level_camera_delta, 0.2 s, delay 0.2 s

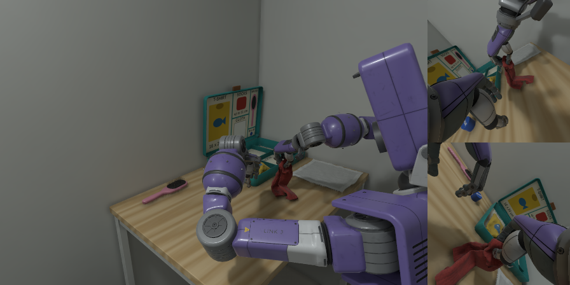R 272 448 1001, 17 91 38, -72 -15 68, 4, tips 17 40 122, 21 59 125, 4 59 124, -13 56 122. L 128 459 896, 8 99 15, -46 17 -87, 39, tips 15 -20 124, 21 -74 125, 4 -74 125, -13 -75 122. Base. Camera 581, -1 33 94, 100 2 0

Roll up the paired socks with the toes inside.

R482527517505500505496t500508497i500494498m500498499r500500500 L500500500500500500501t500500500i500501500m500500500r500500500 B500500500
